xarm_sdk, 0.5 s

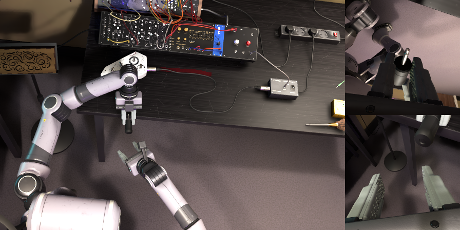R 406 166 804, 10 78 -61, 99 -13 0, 56. L 480 253 821, -27 -35 -89, 79 -61 1, 24. Camera 16 -229 2347, 36 23 -90, 73 -67 12
right.set_servo_cartesian([405.8, 165.6, 804.3, -179.9, -52.2, 82.7])
right.set_gripper_position(506)
left.set_servo_cartesian([479.8, 253.4, 820.9, 179.7, 26.5, 51.9])
left.set_gripper_position(220)

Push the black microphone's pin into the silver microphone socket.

right.set_servo_cartesian([412.7, 197.7, 807.6, -180.0, -67.6, 54.5])
left.set_servo_cartesian([459.0, 257.6, 819.2, 179.9, 26.3, 48.0])
left.set_gripper_position(3)
